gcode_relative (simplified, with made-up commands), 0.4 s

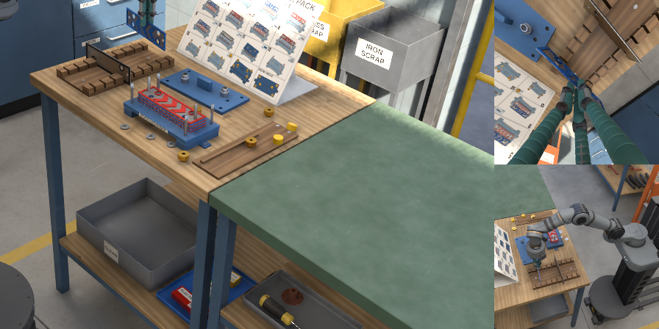R 673 -35 993, 1 2 -100, -99 11 -1, 8. Base. Camera -554 -1477 1812, 64 52 -57, 68 -73 10

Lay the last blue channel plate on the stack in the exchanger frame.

G91 G1 X-41.6 Y-70.6 Z24.9 A4.2 B2.7 C-23.3 S0.2
